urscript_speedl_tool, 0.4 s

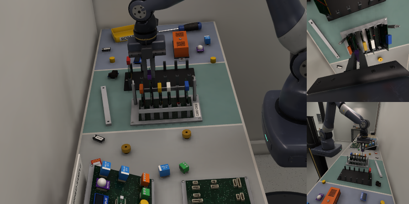R -63 714 1139, 0 100 0, 100 0 2, 11. Base. Camera 865, -4 59 81, 100 7 0

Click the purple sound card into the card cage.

speedl(in_tool([0.004, 0.000, 0.015, 0.00, 0.00, 0.02]), a=5)
rq_move(255)
set_base([0.000, 0.000, 0.000])
